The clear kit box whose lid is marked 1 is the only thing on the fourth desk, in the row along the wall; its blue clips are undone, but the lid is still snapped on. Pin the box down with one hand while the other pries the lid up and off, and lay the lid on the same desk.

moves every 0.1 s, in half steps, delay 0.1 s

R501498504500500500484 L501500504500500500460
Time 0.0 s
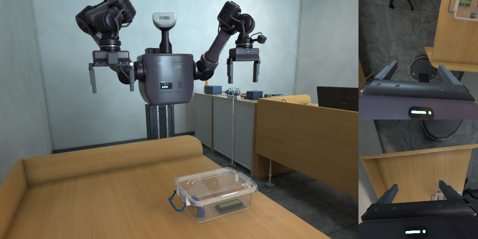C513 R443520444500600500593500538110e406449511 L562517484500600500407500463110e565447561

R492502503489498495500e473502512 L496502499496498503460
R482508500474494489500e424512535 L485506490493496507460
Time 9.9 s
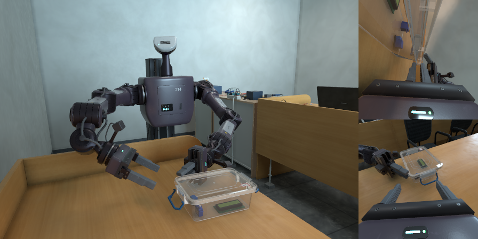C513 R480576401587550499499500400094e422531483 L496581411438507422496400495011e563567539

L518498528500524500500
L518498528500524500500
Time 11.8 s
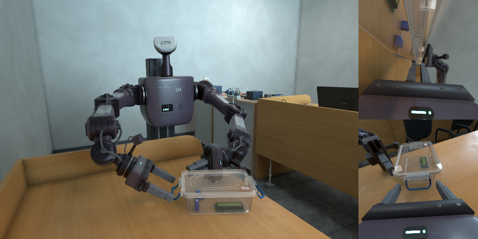C513 R494588402586550499498500400094e425538482 L502581420418506444495400496010e567561538

R519510506
R515506506
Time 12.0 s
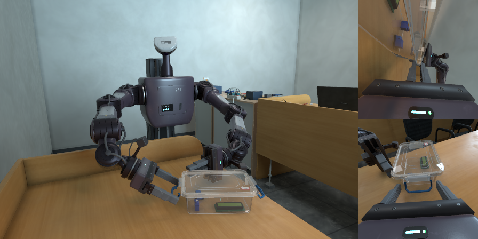C513 R495589402586550499498500400094e427538482 L502581420418506444495400496010e567561538

hold
hold
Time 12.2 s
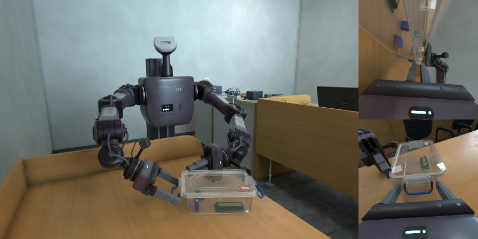C513 R496589402586550499498500400094e428539482 L502581420418506444495400496010e567561538

hold
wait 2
R501496510
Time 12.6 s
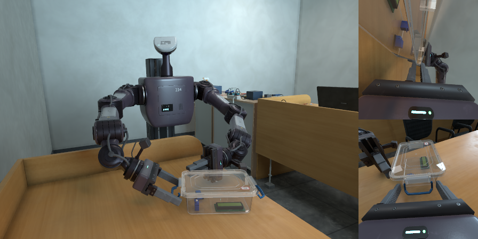C513 R496589402586550499498500400094e428539482 L502581420418506444495400496010e567561538

R502494512
hold
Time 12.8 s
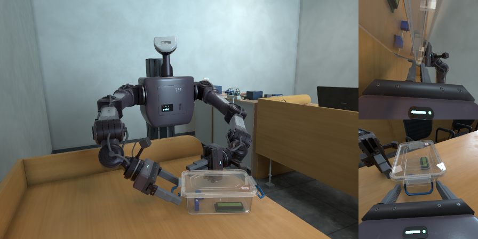C513 R496589402586550498498500400094e426539482 L502581420418506444495400496010e567561538

hold
hold
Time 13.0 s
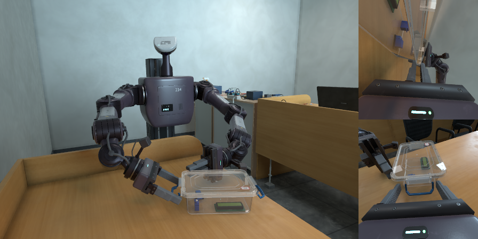C513 R496589403586550498498500400094e426539482 L502581420418507444495400496010e567561538

R501498508500500500460 L501498504500502498515
R501498508500500500460
R499498506498500500460
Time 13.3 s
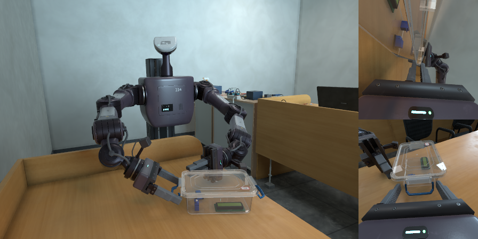C513 R496589403586550499498500400094e426539482 L502581420417507444494400496010e567560537

R501498506498500500460
R503498510500500500460 L502498502500498500500
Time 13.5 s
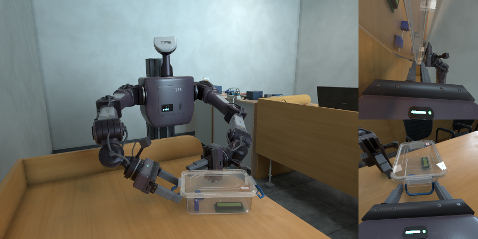C513 R496589402586550498498499400073e426539482 L502581420417507445494400496017e567560537

R501498508500500500490
R499498508500500500490
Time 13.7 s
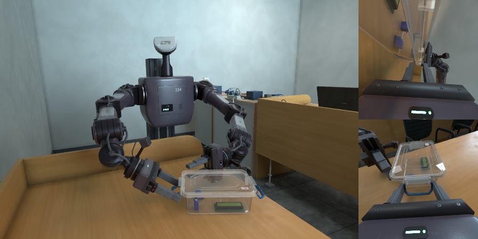C513 R496589403586550498498499400072e425539482 L502582420417507444494400496025e567560538

R501498508500500500490 L501498504
hold
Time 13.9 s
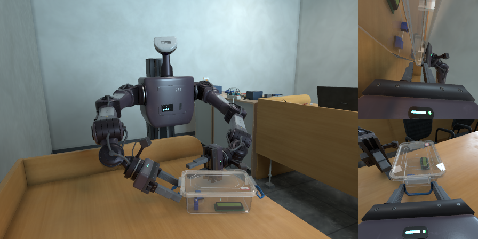C513 R496589403586550498498499400072e425539482 L502582420417507444494400496025e567560538

hold
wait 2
L501498506
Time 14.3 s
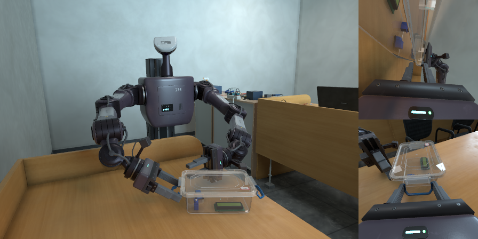C513 R496589403586550498498499400072e425539482 L502582420417507444494400496025e567560538

L502498512
L502498514
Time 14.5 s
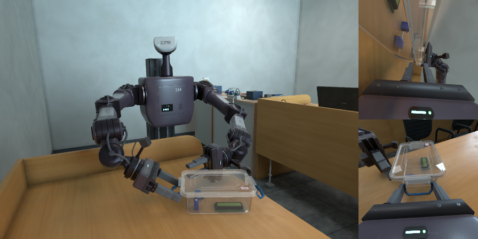C513 R496589403586550498498499400072e425539482 L502582421418507444494400496025e568561538

L501498510
hold
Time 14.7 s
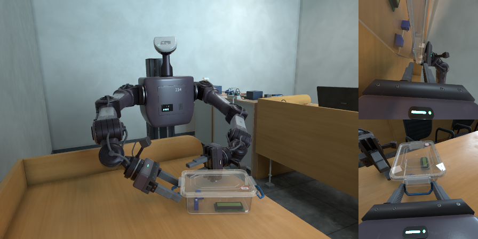C513 R496589403586550498498499400072e425539482 L502582422418507444494400496025e569561539

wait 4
L499498504
hold
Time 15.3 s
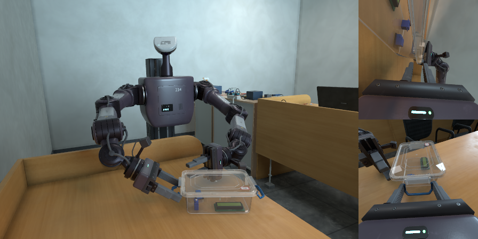C513 R496589403586550498498499400072e425539482 L502582422418507444494400496025e569561539

hold
L500498502500500500475
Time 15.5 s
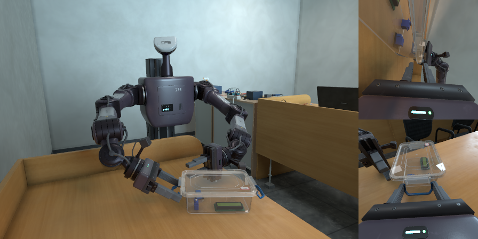C513 R496589403586550498498499400072e425539482 L502582422418507444494400496025e569561539

hold
hold
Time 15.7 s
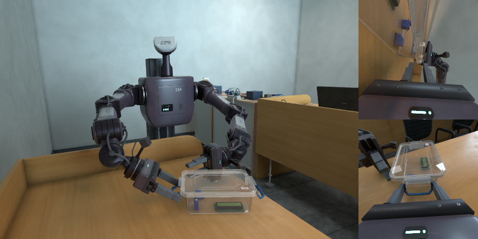C513 R496589403586550498498499400072e425539482 L502582422417507444494400496019e569561539

hold
hold
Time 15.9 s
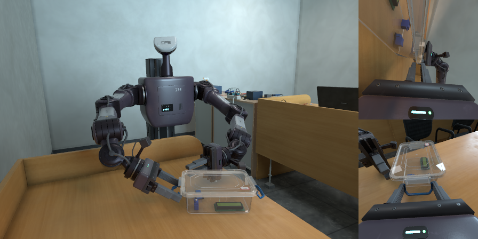C513 R496589403586550498498499400072e425539482 L502581422417507444494400496010e569561539

L503500504
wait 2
L503496504e499490494
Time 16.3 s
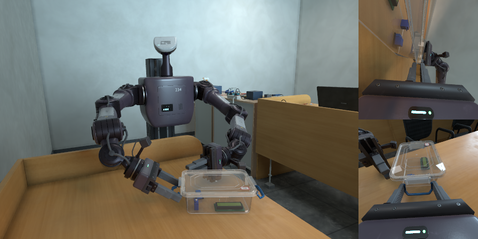C513 R496589403586550498498499400072e425539482 L502581422417507444494400496010e569561539

L503492504
L503488504
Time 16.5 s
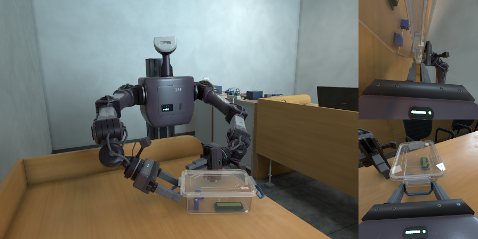C513 R496589403587550498498500400072e425539482 L502581422417507444494400496009e569560539

R499498506 L501486504
L502482502
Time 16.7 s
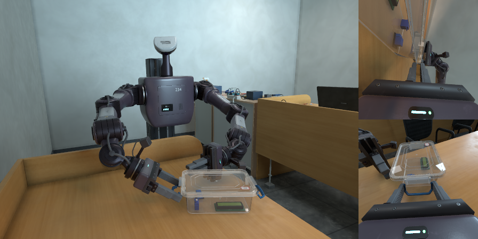C513 R497589403587550498498500400072e425539482 L502581422417508444494400495009e570560539

L504480501
L506486501
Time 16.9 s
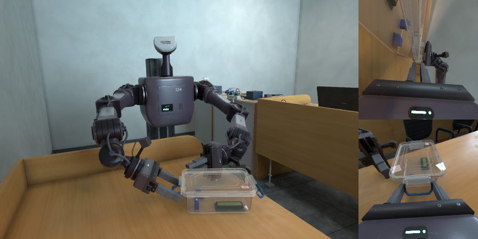C513 R496589403586550498498500400072e425539482 L503578422417507444494400496009e570559539

L504488501
hold
